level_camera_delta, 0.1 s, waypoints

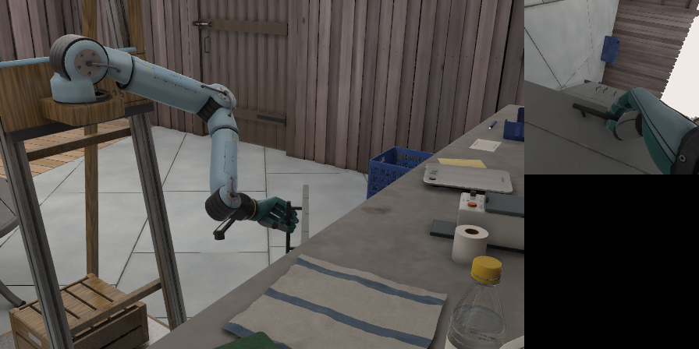R 79 671 1387, 86 50 -9, 10 1 99, 0, tips 16 43 123, 21 58 126, 5 49 123, -12 50 122, -27 52 108. Camera 1430, 0 34 94, 100 0 0

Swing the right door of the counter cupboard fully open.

R440500500500490500500t505537476i498475488m500494497r500500500l500500501
